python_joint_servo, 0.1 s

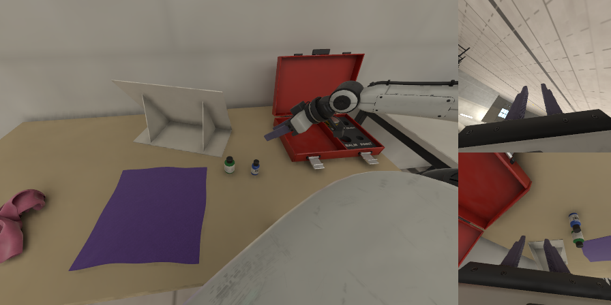R joints 69 110 -82 120 87 -36 2, 424 -483 117, 63 9 -77, -17 98 -3, 50. L joints -36 69 82 92 22 -100 82, 189 857 318, -2 79 -61, -77 -41 -49, 36. Torso joints 382. Base. Head -38 45. Camera 134 -50 504, 56 -44 -70, -62 -79 0
right.servo_j([1.203, 1.913, -1.437, 2.090, 1.520, -0.632, 0.029])
right.gripper.move(0.050)
left.servo_j([-0.633, 1.209, 1.429, 1.602, 0.385, -1.746, 1.435])
left.gripper.move(0.036)
torso.move(0.382)
base.move(0.000, 0.000, 0.000)
head.move(-0.663, 0.778)

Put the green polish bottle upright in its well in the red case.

right.servo_j([1.213, 1.828, -1.399, 2.154, 1.485, -0.707, 0.075])
left.servo_j([-0.633, 1.207, 1.427, 1.603, 0.385, -1.745, 1.437])
head.move(-0.661, 0.778)
